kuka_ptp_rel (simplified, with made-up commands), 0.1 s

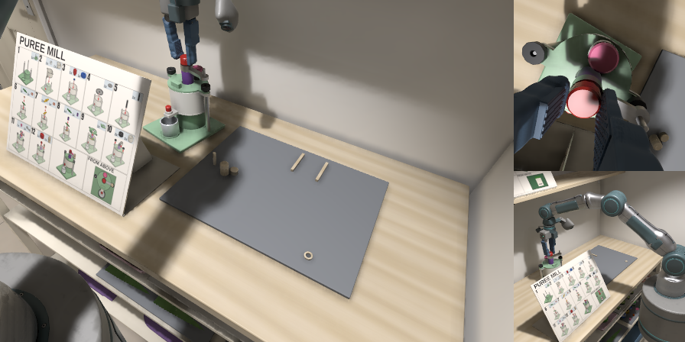R joints -20 47 62 0 71 -167, 686 234 215, 0 0 -100, 12 -99 0, 28. Torso joints 234. Base. Camera 113 -322 546, 64 36 -68, 54 -84 6

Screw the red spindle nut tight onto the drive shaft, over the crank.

PTP_REL {A1 -0.07, A2 -0.36, A3 0.68, A4 -0.04, A5 -0.51, A6 6.18}
GRIP(17.9)
